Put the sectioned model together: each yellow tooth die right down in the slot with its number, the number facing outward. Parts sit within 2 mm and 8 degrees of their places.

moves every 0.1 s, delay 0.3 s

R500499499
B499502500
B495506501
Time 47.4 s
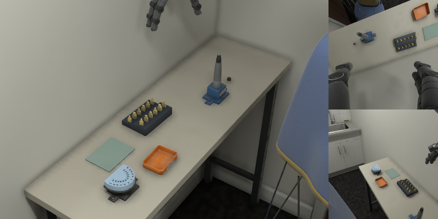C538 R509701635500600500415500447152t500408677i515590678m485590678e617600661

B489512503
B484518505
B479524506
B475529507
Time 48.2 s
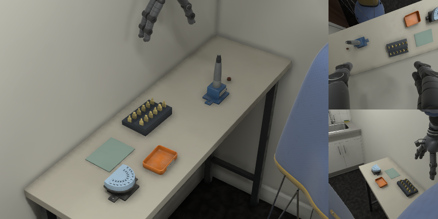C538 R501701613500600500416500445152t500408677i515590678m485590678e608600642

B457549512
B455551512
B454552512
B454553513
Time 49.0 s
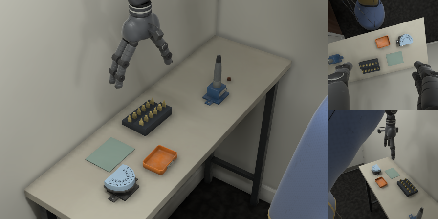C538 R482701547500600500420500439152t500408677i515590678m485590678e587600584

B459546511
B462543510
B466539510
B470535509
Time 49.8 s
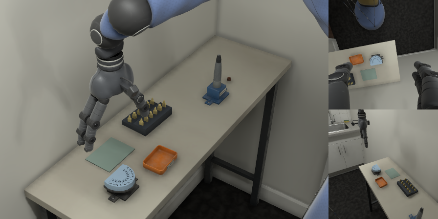C538 R469701491501600500424501435152t500408677i515590678m485590678e572600537

B494507502
hold
hold
hold
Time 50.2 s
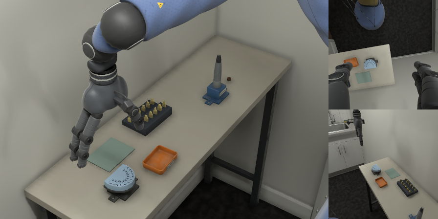C538 R467701479501600500425501434152t500408677i515590678m485590678e569600524

hold
hold
hold
hold
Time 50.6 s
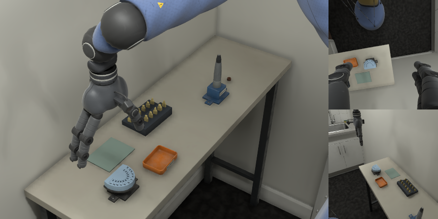C538 R467701480500600500425500434152t500408677i515590678m485590678e569600524

hold
R503499511500492500500
R505499523500484500500
R506498528500481500500
R506498529500481500500
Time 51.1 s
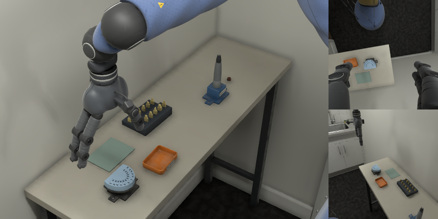C538 R467701480500600500426500433152t500408677i515590678m485590678e570600525

R505498527500481500500
R505499527501482500500e513493505
R506499527501482500500e513493504
R506499527501481500500e512495504
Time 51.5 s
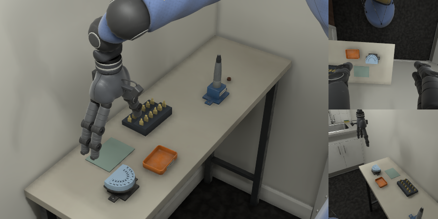C538 R470701493501600499448500414152t500408677i515590678m485590678e576598529

R505499527500481500500e511496504
R505499528500482500500
R505499527501482500500
R505499527501481500500
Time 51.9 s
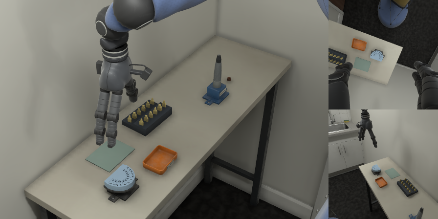C538 R472701504501600500471500404152t500408677i515590678m485590678e581595530

R505498526501481501500
R505498527500482501500
R505499527500482500500
R505499527501481500500e505495496
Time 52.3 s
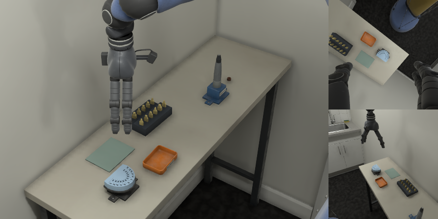C538 R475701518501600500503500400152t500408677i515590678m485590678e587593532

R504499526501481500500e505494495
R505498526501482500500
R505499527501482500500
R505499528500481500500e503502507
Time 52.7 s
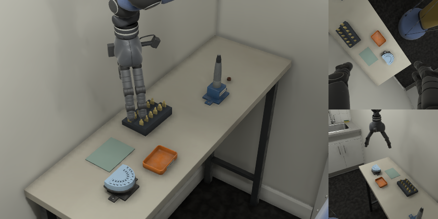C538 R477701531500600500532500405152t500408677i515590678m485590678e591590531

R505498527500481500500e503506512
R505499527501482500500e502508514
R505499527501482500500e501511517
R505499526501481500500e501512519
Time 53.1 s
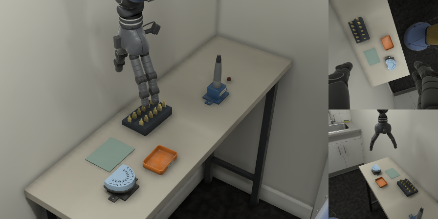C538 R480701543500600499557499418152t500408677i515590678m485590678e594590534

R505500526501481500500e500510516
R505501527501481500500e499511516
R505503527501481500500e499515519
R505504526500482500500e498517522
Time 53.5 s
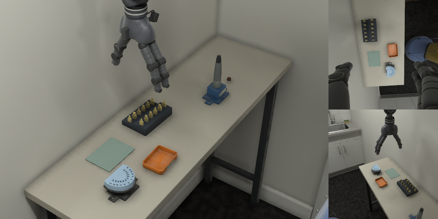C538 R482701556500600500578500438152t500408677i515590678m485590678e595594541

R505507525500482500500e498515519
R505509525501481500500e498511513
R505511524501481500500e497514515
R504512522501481500500e497515515
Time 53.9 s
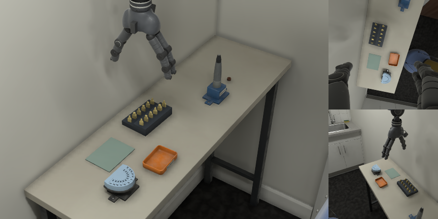C538 R484703568500600499593500462152t500408677i515590678m485590678e597600550

R503516522501481500500e497514514
R504518520501482500500e497517517
R503519517501482500500e497517516
R503521516500481500500e497518517
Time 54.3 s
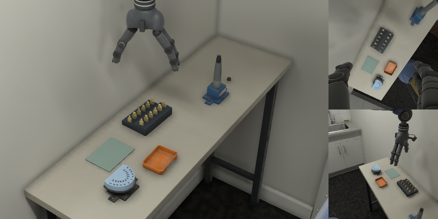C538 R487709579500600500600500491152t500408677i515590678m485590678e597605556

R503523513500481500500e497520518
R503525512501482500500e497519516
R502526509501482500500e497522517
R501525507501481500500e497521517
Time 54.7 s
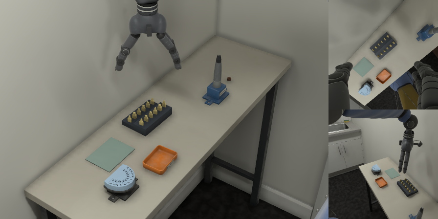C538 R488719588500600499598500520152t500408677i515590678m485590678e597612563

R501526506500481500500e497520515
R501527505500482500500e497523517
R501528503501482500500e497522515
R501528502500481500500e496518511
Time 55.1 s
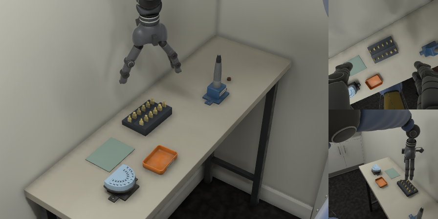C538 R489730592500600500588500547152t500408677i515590678m485590678e596619569

R501526500500481500500e497522513
R500526500500483501500e497523514
R500526500500489501500e496520511
R500523499501495500500
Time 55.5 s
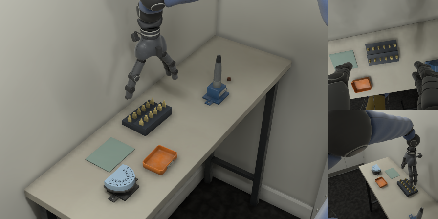C538 R490743594501600500571500570152t500408677i515590678m485590678e595628575

R500514497
hold
hold
hold
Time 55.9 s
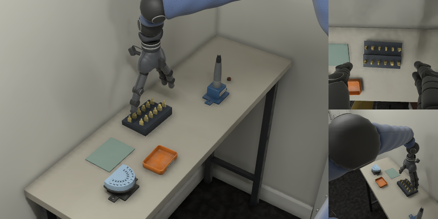C538 R490754594500600500560500580152t500408677i515590678m485590678e594633578

hold
hold
R500498498
R500497498
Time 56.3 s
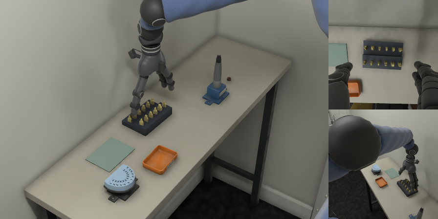C538 R490755594500600500561500580152t500408677i515590678m485590678e595633578

hold
R500498498
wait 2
R492504503
R486510506
R489522504e487529510
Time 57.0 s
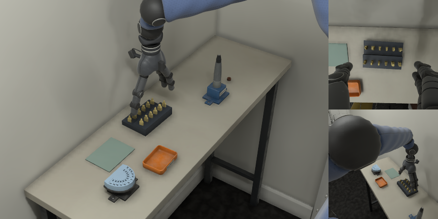C538 R490754594500600500561500580152t500408677i515590678m485590678e595633578

R495531502e494536517
R500533501e495530513
R500527499500500501500e495520507
R500521497
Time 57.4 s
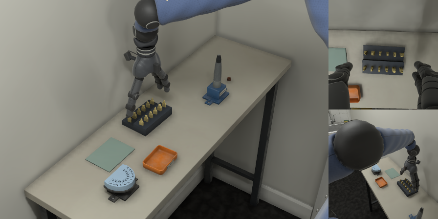C538 R485762596501600500560500580152t500408677i515590678m485590678e590643581

R500515498
R500508499
hold
hold
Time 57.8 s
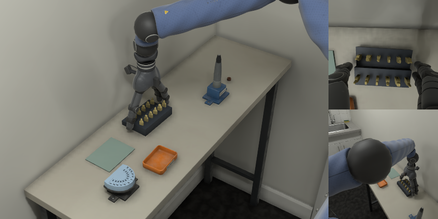C538 R485774596500600500560500580152t500408677i515590678m485590678e589649583

hold
hold
Rt500504500i500496500m500496500
Rt500505500i500495500m500495500
Rt500504500i500496500m500496500
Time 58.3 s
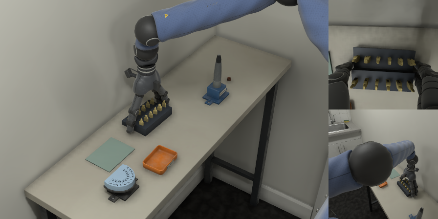C538 R485775596500600500560500580152t500408677i515590678m485590678e589649584

Rt500504500i500496500m500496500
Rt500501500i500499500m500501500
Rt500504502i500497501m500497501
Rt500509503i500494502m500493502
Rt500512504i500490503m500490503
hold
Rt500512503i500490503m500490503
hold
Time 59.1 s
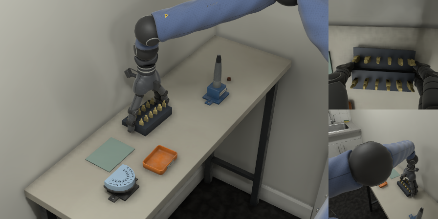C538 R485775596500600500560500580146t500415678i515583679m485584679e589649584

R502498498
R503498497
R504498496
R506498494
R507498493
R508498493
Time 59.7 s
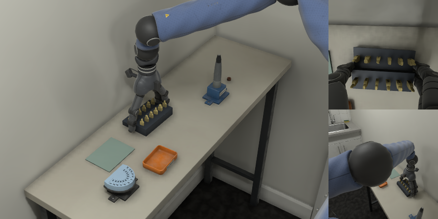C538 R486775596500600500561500580146t500415677i515584679m485584679e590649584

R507498494
R506498495
R505499495
Rt500509502i500493502m500493502
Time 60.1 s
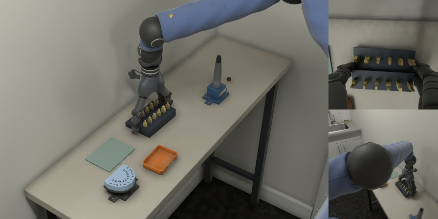C538 R489775594499600500561500580146t500415677i515584679m485584679e593648585

R502498497t500503501i500497501m500497501
Rt500499500i500501500m500501500
Rt500498500i500502500m500502500
Rt500497500i500503500m500503500
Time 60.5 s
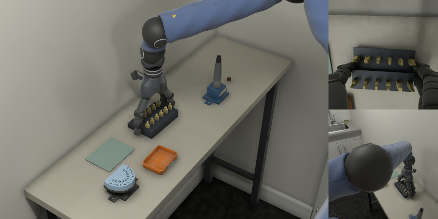C538 R491775593500600500560500580147t500415677i515584679m485584679e594648586

Rt500497500i500503500m500503500
hold
Rt500498500i500502500m500501500
Rm500501500
Rt500499500i500501500m500501500
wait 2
R500496499
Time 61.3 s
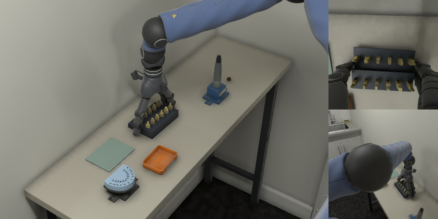C538 R491775593500600500560500580152t500408677i515590678m485590678e594648586

R500492499
R500486498
R500480498t500504500i500496500m500496500
R500475499t500512500i500488500m500488500
R500472499500501500500t500511500m500489500
R503473497500508499500t500510499i500490499m500490499
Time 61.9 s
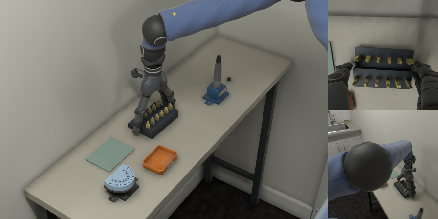C538 R491771593500600500560500580152t500409677i515590678m485590678e595645585

R505476496500516499500t500507499i500490499m500490499
R505484495500520500500t500506500i500489500m500489500
R506493496500521500500t500506500i500488500m500488500
R506498496500526500500t500507500i500488500m500488500
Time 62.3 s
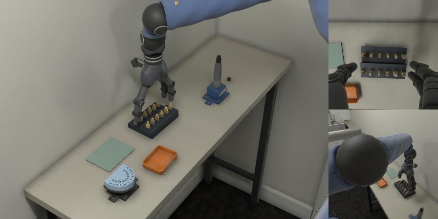C538 R492760592500600500567500574130t500423677i515575678m485575678e598640584

R506497495500531500500t500508500i500488500m500488500e503508506
R506497495501532500500t500508500i500488500m500488500e503507505
R506496496501533500500t500508500i500488500m500488500e503506504
R506498497500533500500t500509500i500488500m500488500e501498499
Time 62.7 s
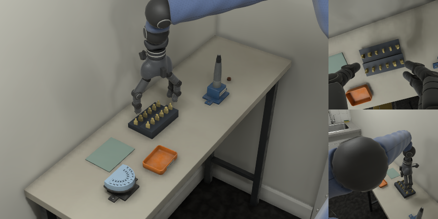C538 R494757591500600500589500545107t500431677i515560678m485560678e601642586

R505497497500533500500t500509500i500488500m500488500e499496498
R505497496500533499500t500510500i500488500m500488500e500501501
R505498497500533499500t500510500i500488500m500488500e499497498
R505499498500533500500t500511500i500488500m500488500e499497498
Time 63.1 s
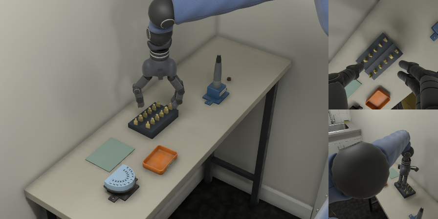C538 R497757590500600501600500496082t500442677i515546678m485546678e603641586

R504497498500533500500t500512500i500488500m500488500
R504498498500534499500t500512500i500488500m500488500e499502501
R504499499500534499500t500512500i500489500m500489500e497496497
R503498499501533499500t500512500i500494500m500495500e499501500
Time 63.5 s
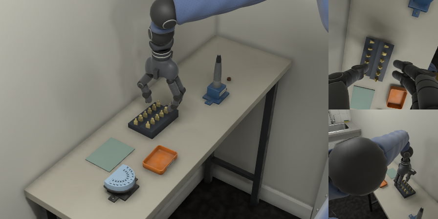C538 R499756589501600501586500448054t500455677i515531678m485531678e604641587

R503498499501533499500t500513500i500496500m500496500e500507503
R503498500500533500500t500512500e498498498
R502498500500533500500t500502499i500497499m500496499
R501498500500533499500t500503500i500499500m500499500e499507503
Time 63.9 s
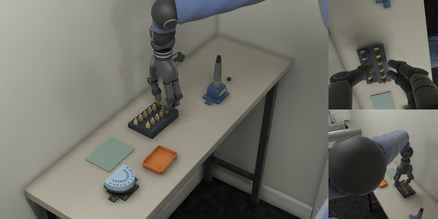C538 R500756589503600501549500413028t500470677i515520678m485520678e604640586

R502500501499533499500t500503500e498509504
R501499501499534499500i500501500e498500499
R501499501500534499500e498500499
R500499501500533500500
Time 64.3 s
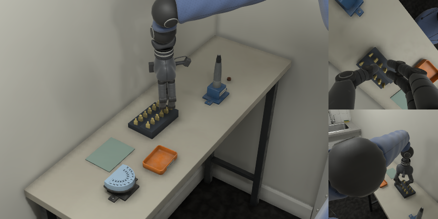C538 R501756590504600499501499400018t500477677i515518678m485518678e604641587

R499499502500533500500e501511506
R500500503500533499500e498501500
R499500502499533499500e499501500
R498499502499533500500
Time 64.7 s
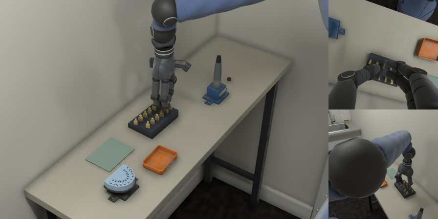C538 R502756591503600497452499412016t500480677i515518678m485518678e605642587

R498500503500534500500
R498501504500534500500e501507504
R498501503499533500500e500499500
R498500501499533500500
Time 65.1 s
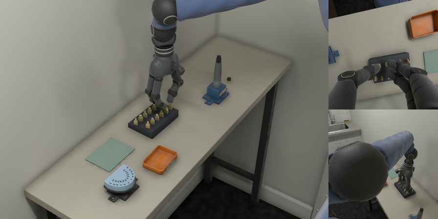C538 R501757593502600495415499447016t500480677i515519678m485518678e606644589

R499500501500533500500
R500502501500533500500e506514508
R501502500499533500500e507511507
R502502499499533500500e507502503
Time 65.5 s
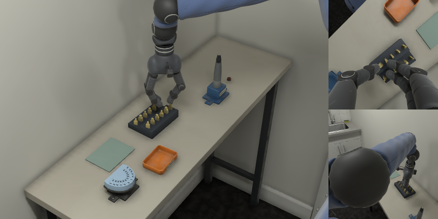C538 R500757594500600494400499495016t500480677i515519678m485518678e607646590

R502502498500532500500e506501502
R501502498500528501500
R501503499500523501500
R501506500500520500500e502510505
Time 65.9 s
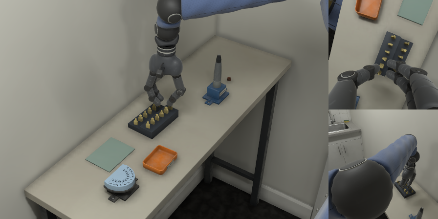C538 R501759595497600494410500544016t500480677i515519678m485518678e610647592

R500507499500518500500e500509504
R500503498500512500500
hold
hold
